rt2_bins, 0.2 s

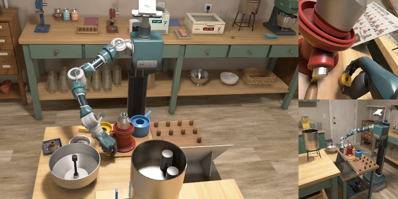R 598 -261 44, 1 0 -100, 50 87 0, 31, tips 15 22 124, 24 68 125, 6 67 125, -10 40 62, -21 39 56. Base. Camera 1783 -324 1209, -81 18 -56, 17 98 8

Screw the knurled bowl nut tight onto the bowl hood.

0 128 128 130 128 128 128 213 128 128 128 128 128 128 128 128 128 128 128 126 128 128 128 128 128 128
